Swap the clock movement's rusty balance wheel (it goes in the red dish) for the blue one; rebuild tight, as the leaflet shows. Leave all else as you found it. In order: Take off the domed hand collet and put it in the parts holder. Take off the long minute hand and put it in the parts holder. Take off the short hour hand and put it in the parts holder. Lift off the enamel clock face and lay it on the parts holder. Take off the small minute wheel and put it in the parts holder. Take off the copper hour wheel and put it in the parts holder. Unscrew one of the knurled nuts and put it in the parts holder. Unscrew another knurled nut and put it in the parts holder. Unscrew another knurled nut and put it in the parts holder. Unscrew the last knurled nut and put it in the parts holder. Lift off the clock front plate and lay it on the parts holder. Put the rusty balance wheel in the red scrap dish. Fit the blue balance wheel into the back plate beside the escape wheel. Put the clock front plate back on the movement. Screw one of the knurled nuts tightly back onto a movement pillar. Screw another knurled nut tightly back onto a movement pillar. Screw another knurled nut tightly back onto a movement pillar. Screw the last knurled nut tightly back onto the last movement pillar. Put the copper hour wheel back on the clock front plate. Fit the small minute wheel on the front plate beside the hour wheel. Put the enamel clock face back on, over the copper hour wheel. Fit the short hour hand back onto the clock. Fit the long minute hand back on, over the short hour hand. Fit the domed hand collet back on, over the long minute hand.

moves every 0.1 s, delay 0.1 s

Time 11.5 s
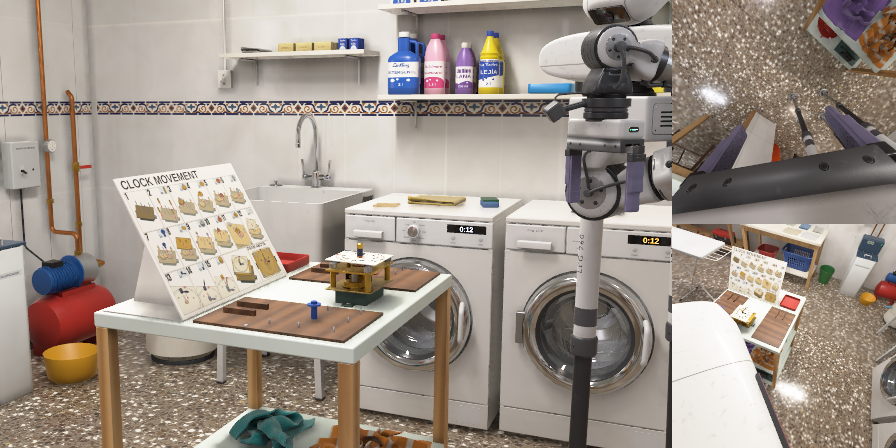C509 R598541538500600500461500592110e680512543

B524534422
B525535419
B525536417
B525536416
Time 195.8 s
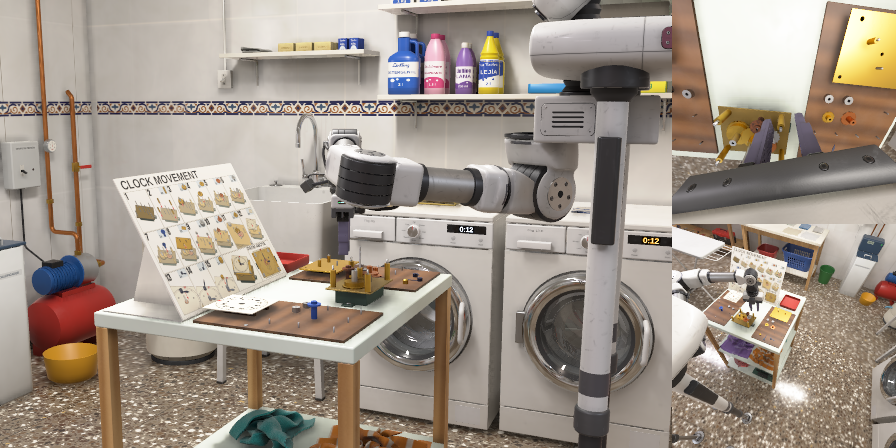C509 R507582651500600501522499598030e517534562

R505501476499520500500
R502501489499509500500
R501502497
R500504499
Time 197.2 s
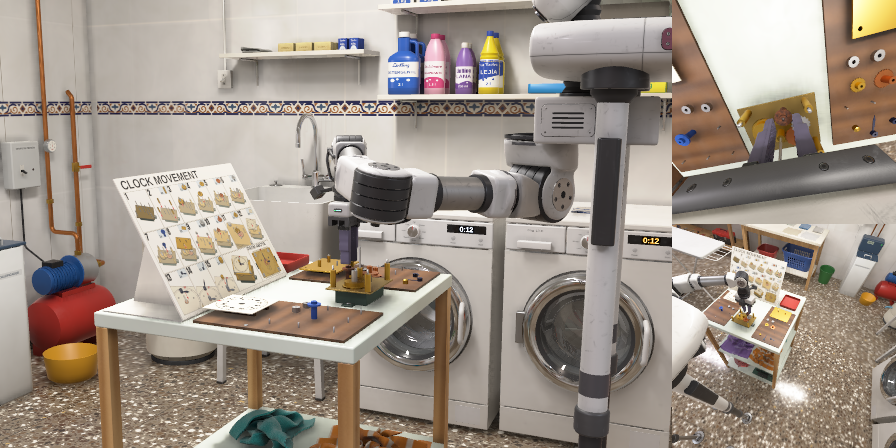C509 R509586645500600500540500592024e520538556

R500506500
hold
R500502500
hold
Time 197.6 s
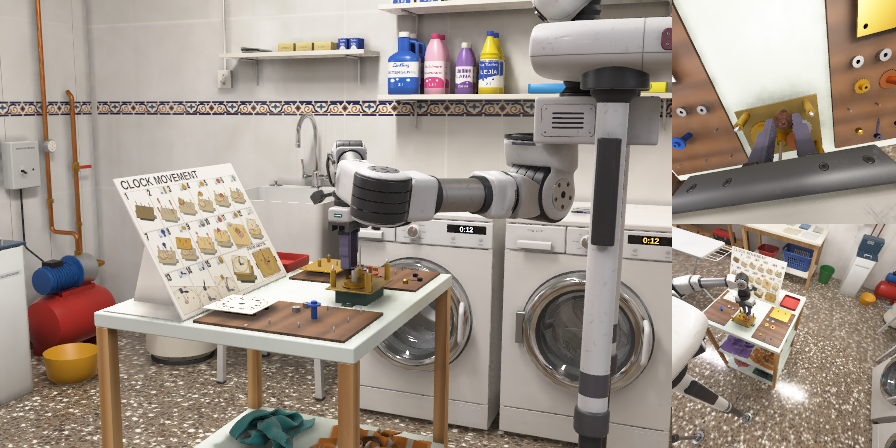C509 R509587645500600501540500592024e520539555

R500500500500500500476
hold
hold
hold
hold
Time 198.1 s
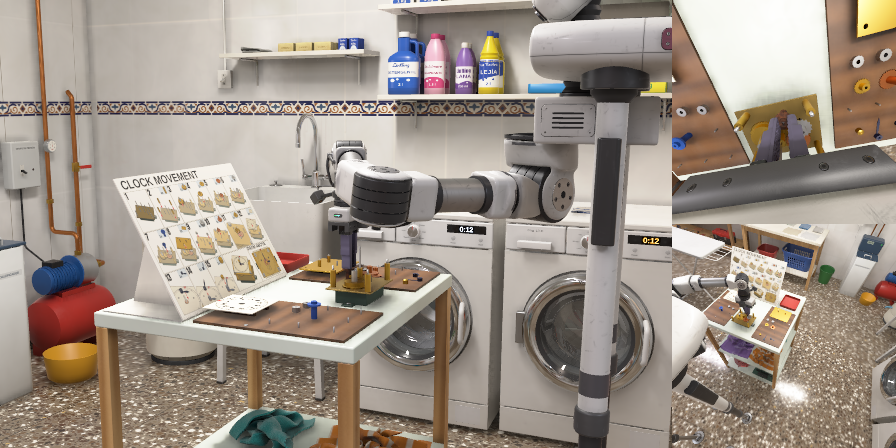C509 R509587644500600501540500592011e520539555

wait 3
R500495500
R500490500
R500484500
R500480500
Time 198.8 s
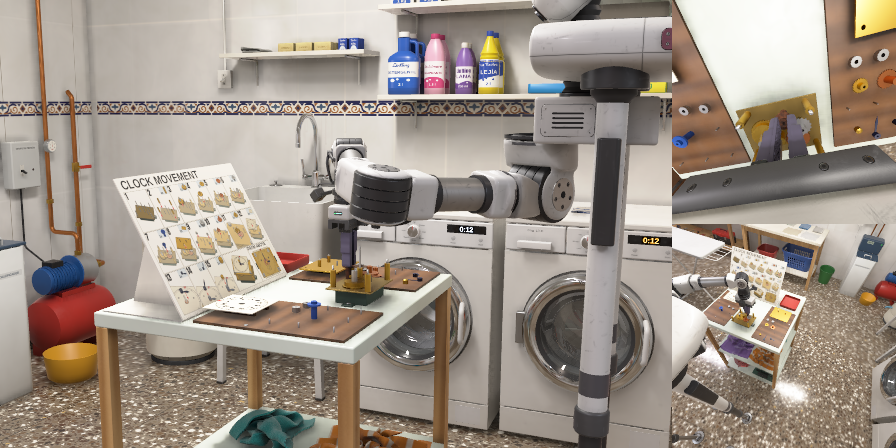C509 R509585644500600501540500592011e520537556

R500476500
R500476503e501478502
R502483513e498472510
R503491526e491477523
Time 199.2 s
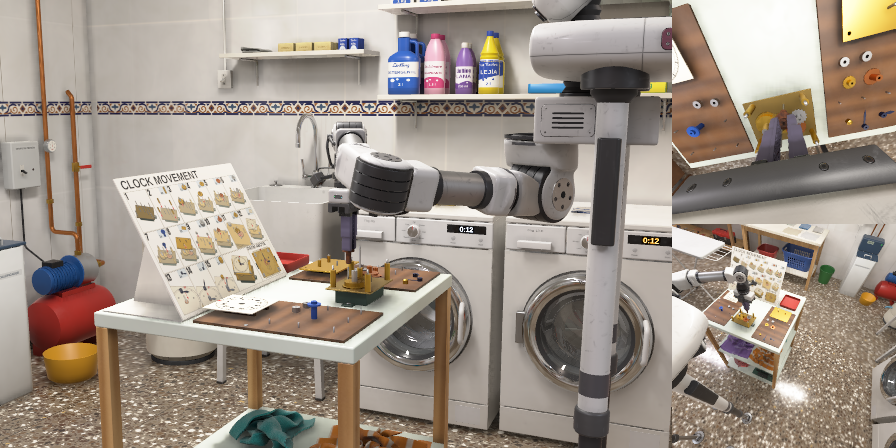C509 R509575645500600501540500592011e520528558

R504498544
R503500557
R500501563
R496500564
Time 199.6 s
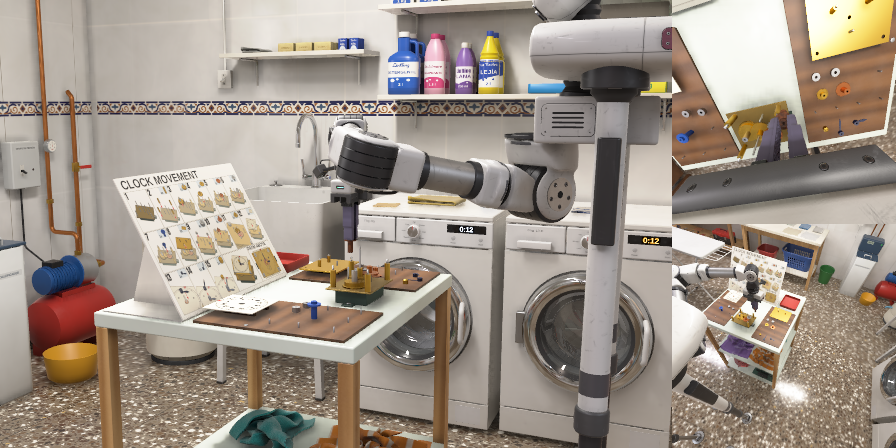C509 R510574667500600500540500592011e511524578

R489500564
R483500563501500500500
R475500560
R468500557
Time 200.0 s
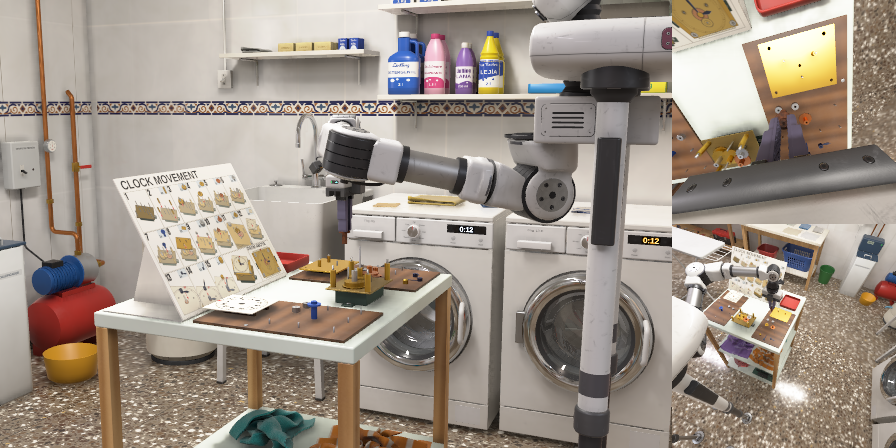C509 R504574690501600500540500592011e508524603

R460500552
R455501546
R449502539
R447507533
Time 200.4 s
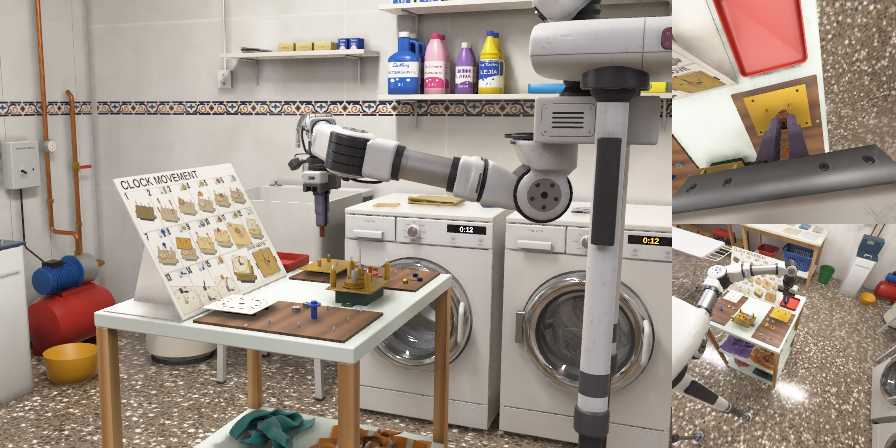C509 R488574710502600500540499592011e510526626

R454520524
R464532516
R478530507
R490521502
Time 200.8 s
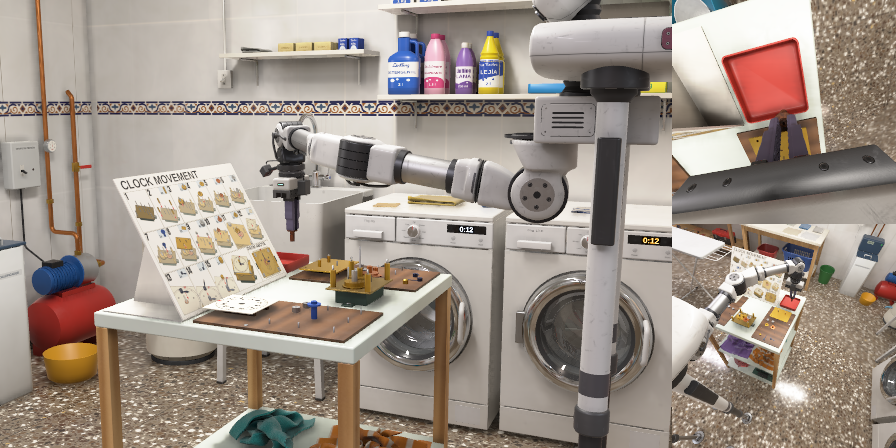C509 R471583720502600500540499592011e515532642

R497510500
hold
R499500499
hold
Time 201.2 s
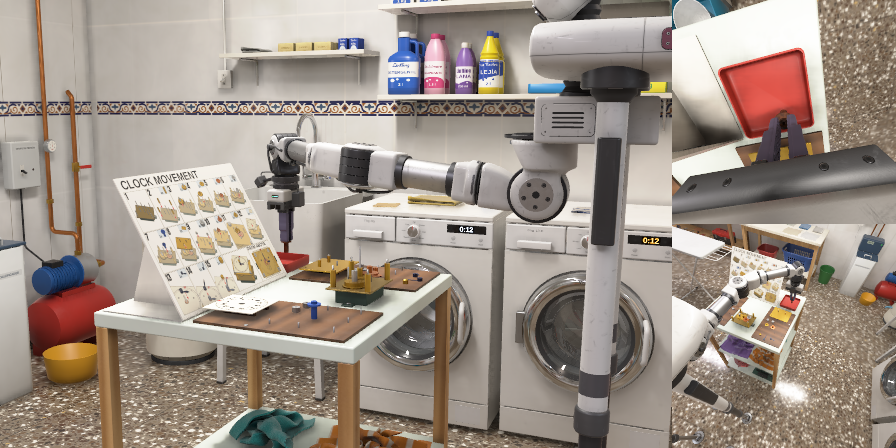C509 R470587720501600501540499592011e514533642

hold
R500500500
R500501500
R500505500
R500509500
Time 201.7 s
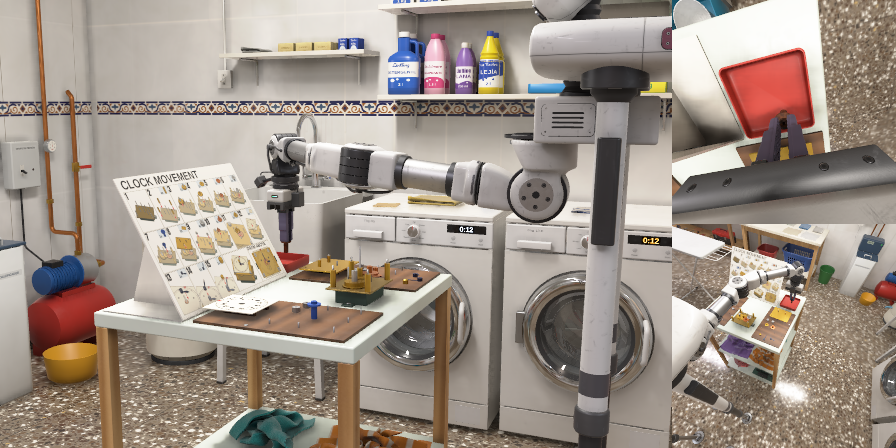C509 R470587720501600501540499592011e514534641

R500515500
R500517500
R500514500
R500508500
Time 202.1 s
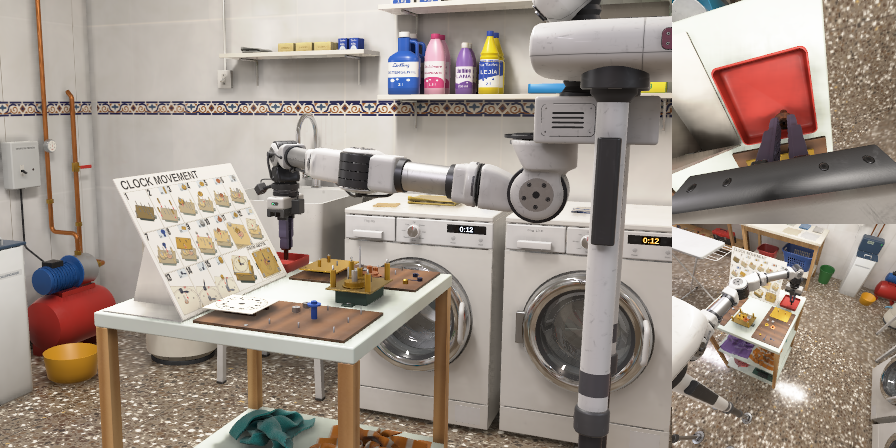C509 R470593720501600501540499592011e514537641

hold
R500501500
hold
hold
R500500500500500500513
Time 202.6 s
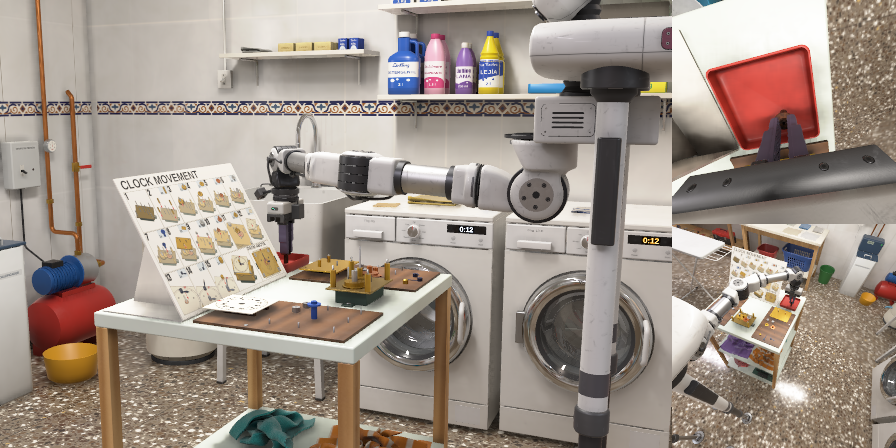C509 R470595720501600501540499592011e514537641

hold
hold
hold
hold
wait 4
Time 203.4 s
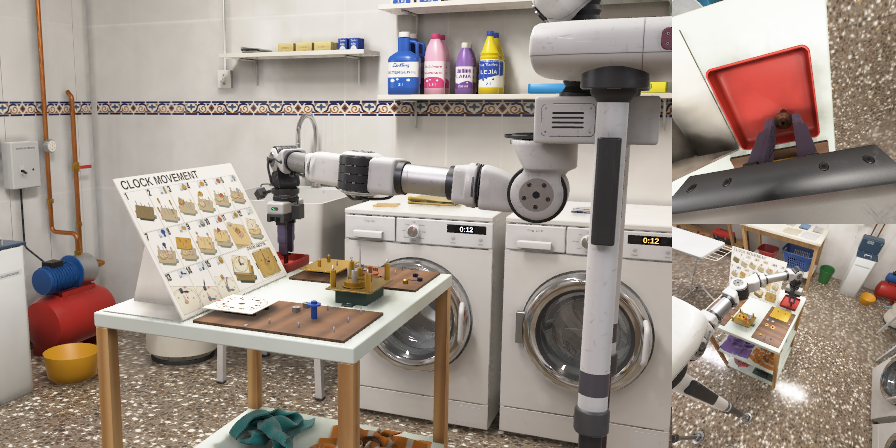C509 R470595720501600501540499592024e514537641

hold
hold
R500494500
R502487499
R509475497
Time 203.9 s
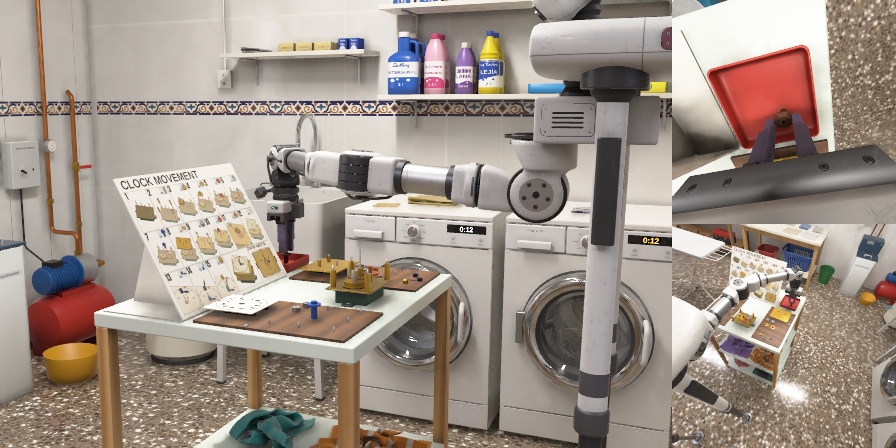C509 R470591720501600501540499592024e514536641

R517468492
R530473481
R541486470
R544497459
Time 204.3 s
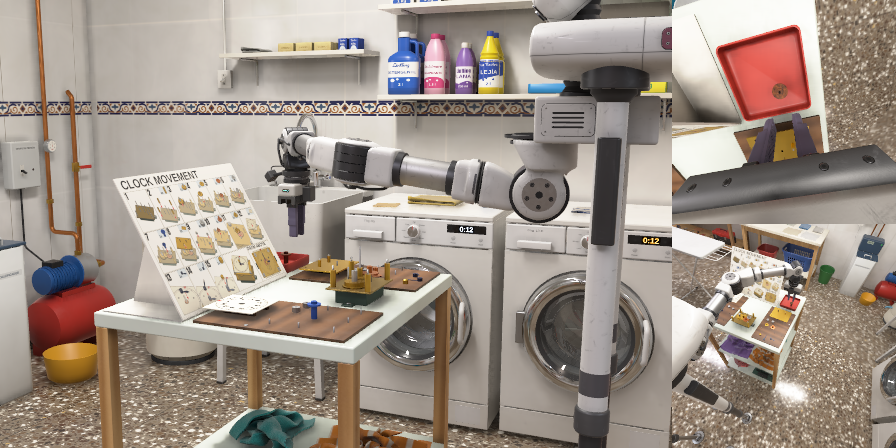C509 R481582713500600501540499592024e510530627

R541499453
R534500447
R527501443
R520501439
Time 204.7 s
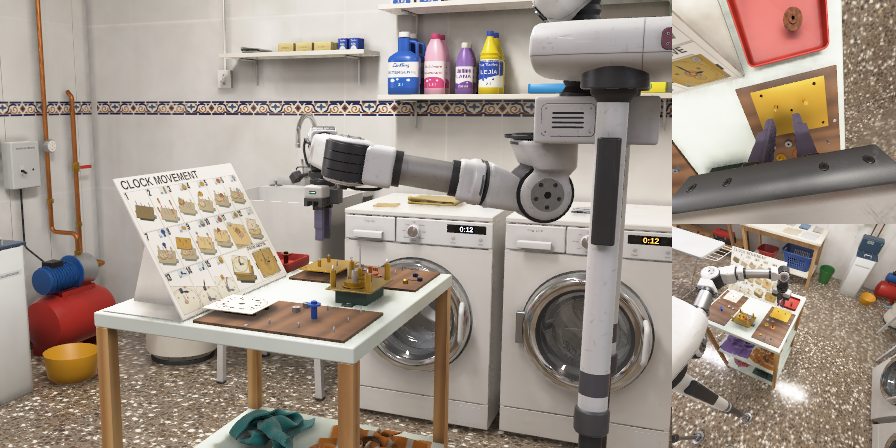C509 R496582692500600501540499592024e507528602

R514500438
R509500437
R506500436
R502501436
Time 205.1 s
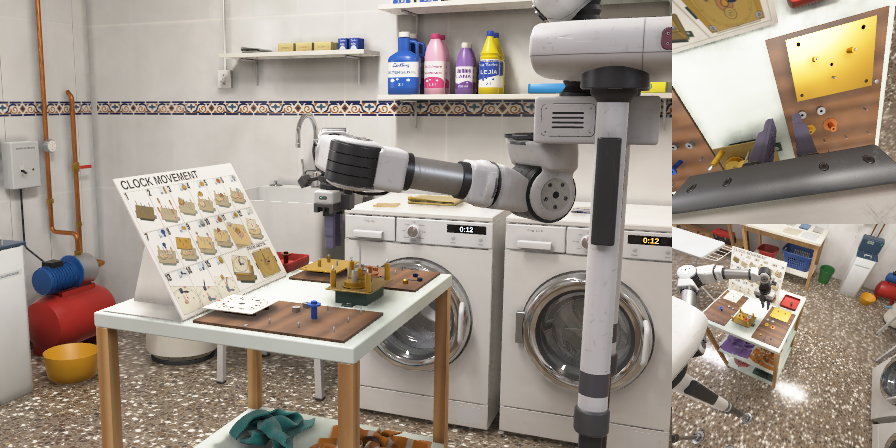C509 R501582667500600501540499592024e511528577

R499501436
R496500436
R494500436
R492500437
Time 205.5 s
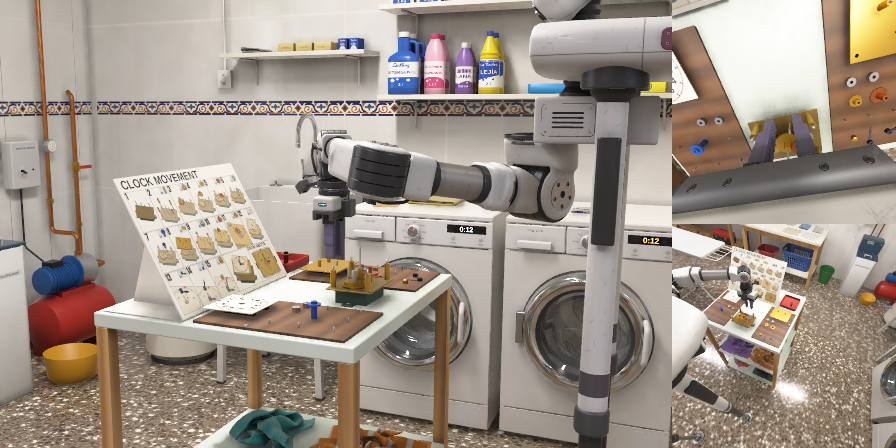C509 R500582641500600501540499592024e523529553

R490501438
R489501438
R488501438e537511462
R488505440
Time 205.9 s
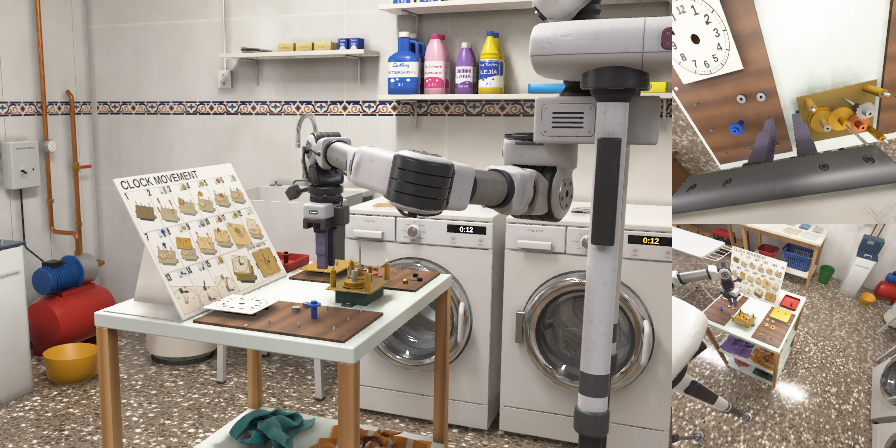C509 R496582615500600501540499592024e538532535

R488511446
R490518460
R494521476
R497517489
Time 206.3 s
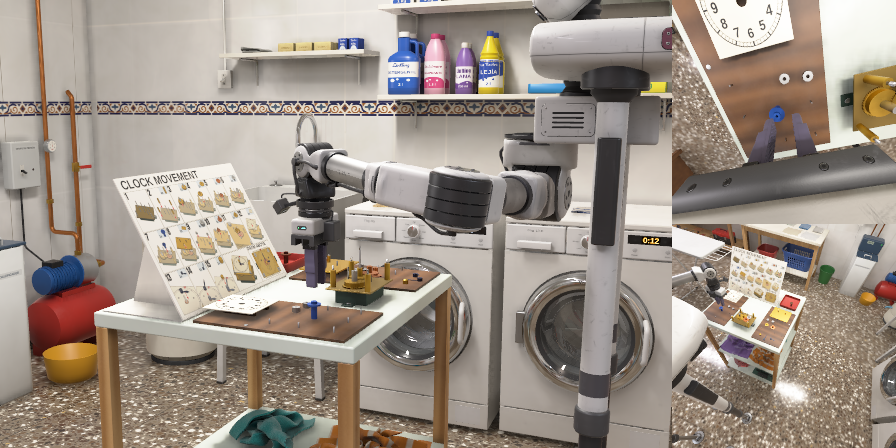C509 R492588598500600501540499592024e548538528

R499510496
hold
hold
hold
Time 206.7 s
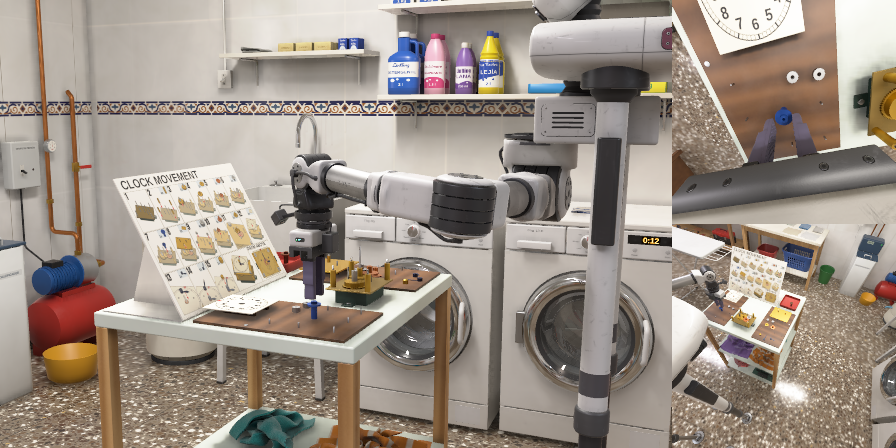C509 R492591597500600501540499592024e549539527

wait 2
R500504500
R500507500
R500508500
R500506500
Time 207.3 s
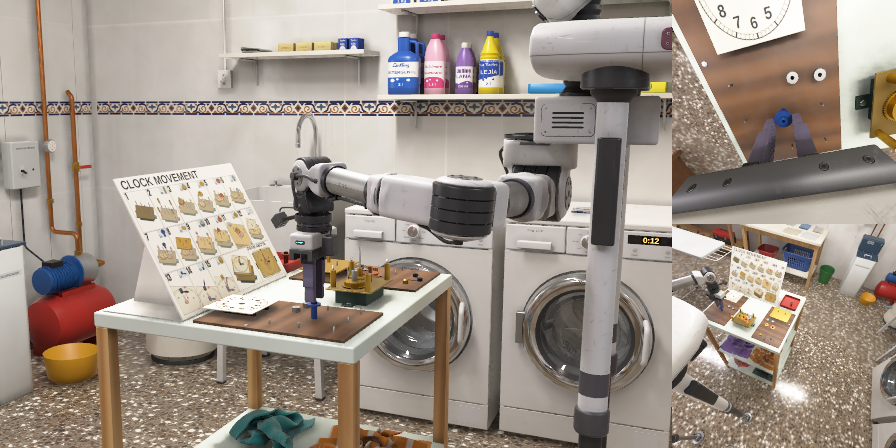C509 R492593597500600501540499592024e549540527

R500504500
hold
hold
R500499500500500500476
hold
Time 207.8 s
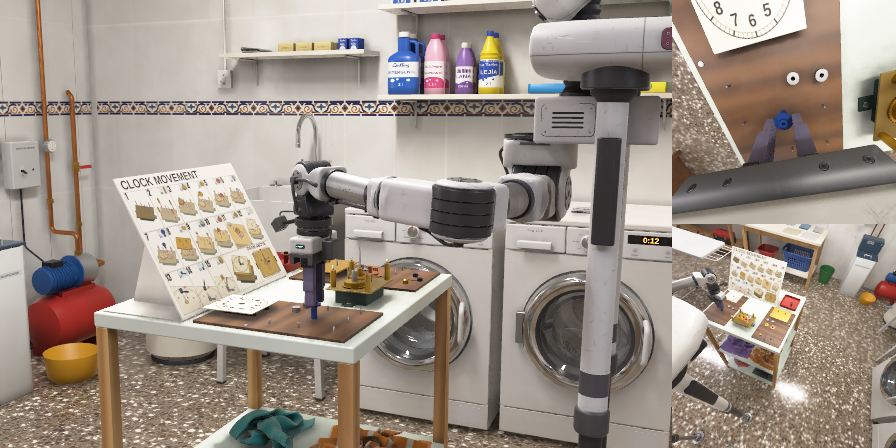C509 R492594597500600501540499592024e549540527

R500500500
hold
hold
hold
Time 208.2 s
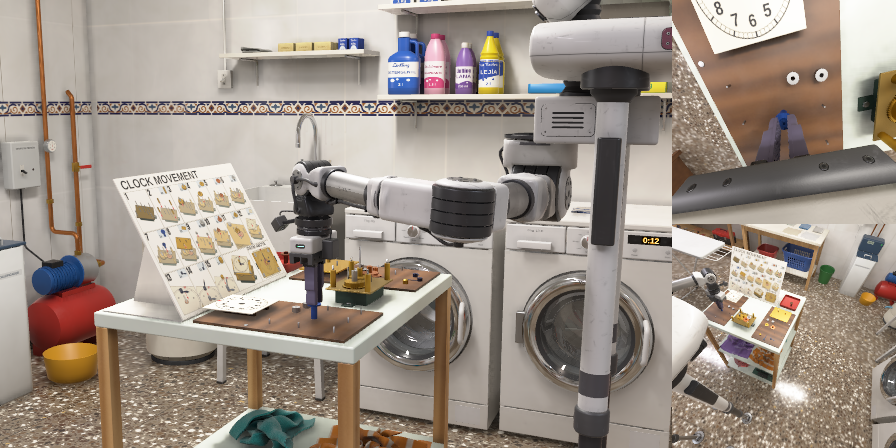C509 R492594597500600501540499592011e549540527

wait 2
R500496500
R500490500
R500479501
R501470503
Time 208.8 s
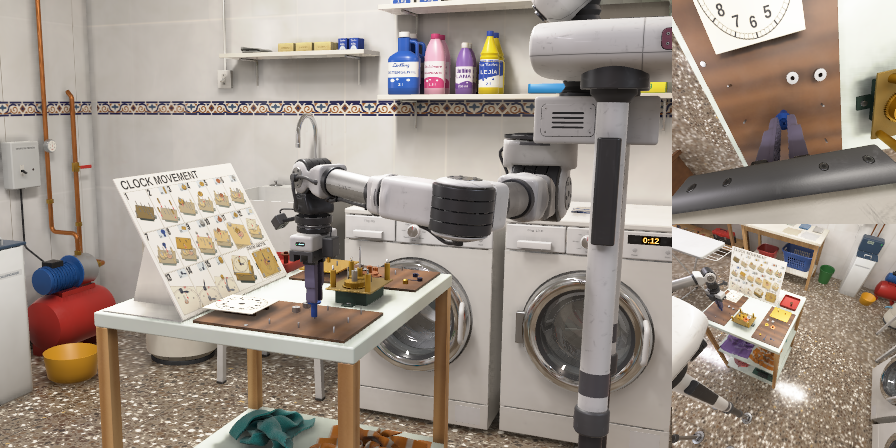C509 R492591597500600501540499592011e548538527

R504465512
R508466523
R514478538
R518490550
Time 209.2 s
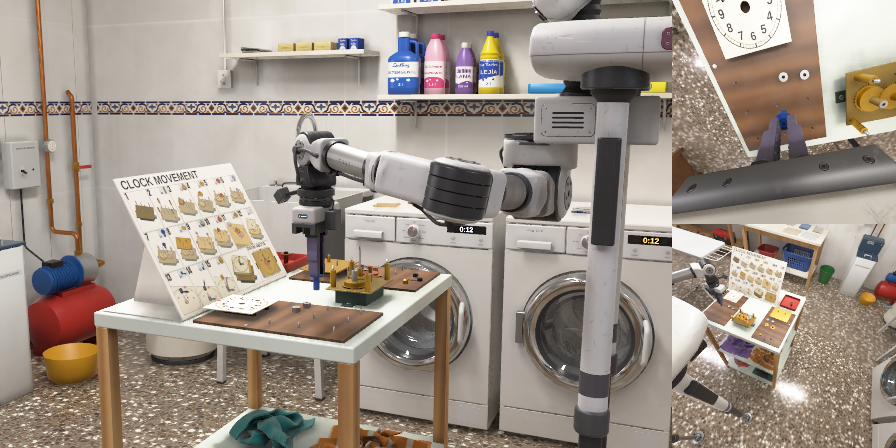C509 R494578604500600500540500592011e544531531

R520498556
R520499557501500500500
R521500557
R520500554
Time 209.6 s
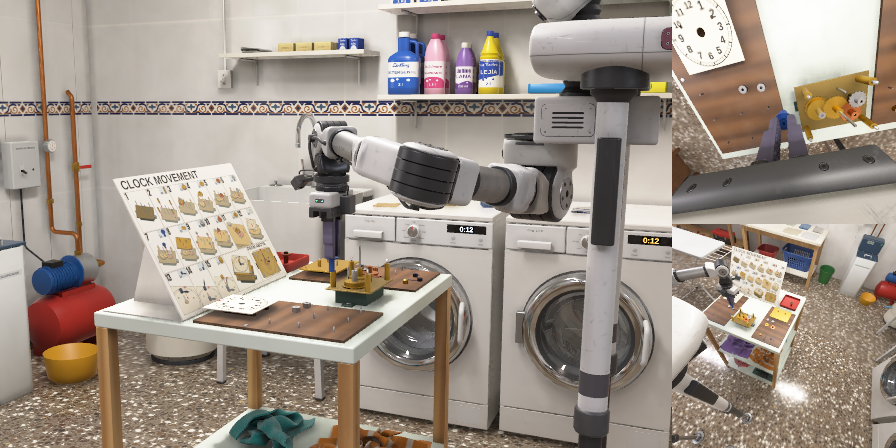C509 R503577629500600501540500592011e531527544

R517501546
R512501535
R507502520
R503504508
